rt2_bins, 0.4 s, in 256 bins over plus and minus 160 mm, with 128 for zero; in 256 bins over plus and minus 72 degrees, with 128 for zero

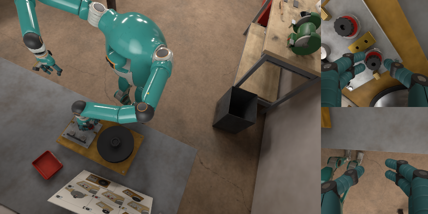R 408 -245 208, -1 0 -100, 33 -94 0, 36, tips 0 -27 146, 12 26 147, -12 26 147. L 494 94 97, 1 0 -100, -90 44 -1, 32, tips 0 25 146, 12 -24 147, -12 -24 146. Base. Camera 612 509 1103, -43 -15 -89, -59 80 14

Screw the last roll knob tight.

0 128 128 128 128 128 128 182 128 128 128 128 128 128 128 128 128 128 127 128 127 128 213 190 128 128 128 128 128 129 128 128 128 128 128 128
